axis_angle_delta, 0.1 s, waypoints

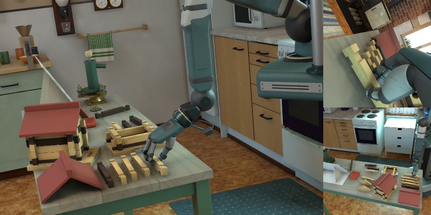R 409 385 26, 40 6 -92, 37 90 22, 12, tips 15 33 125, 23 61 125, 6 59 125. Base. Camera -542 1465 550, 62 -74 -24, -78 -62 -11

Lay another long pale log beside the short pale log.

position: -2.2 -1.8 2.5; rotation: -0.61 -0.41 0.68 14.3; gripper: 0.0; thumb: 0.1 1.0 -0.3; index: -0.1 -0.5 -0.2; middle: 0.1 -0.4 -0.1
base: 0.0 0.0 0.0
